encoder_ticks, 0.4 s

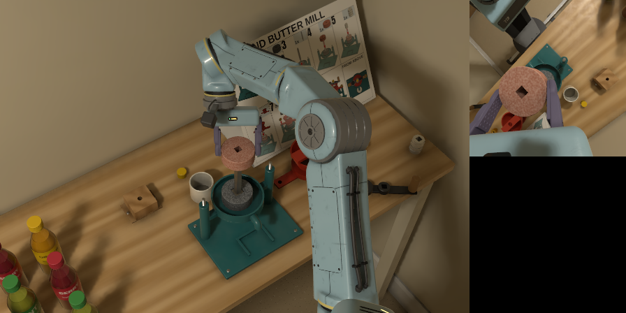R joints 33 42 38 76 -48 122 -5, 545 -69 1064, -48 30 -82, 55 84 -2, 69. Torso joints 507. Base. Camera -136 358 2062, 51 -35 -79, -55 -83 1
2424,2529,2475,2910,1508,3437,1990,69,507,0,0,2048

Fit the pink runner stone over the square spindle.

2424,2534,2472,2920,1517,3416,2002,60,507,0,0,2048
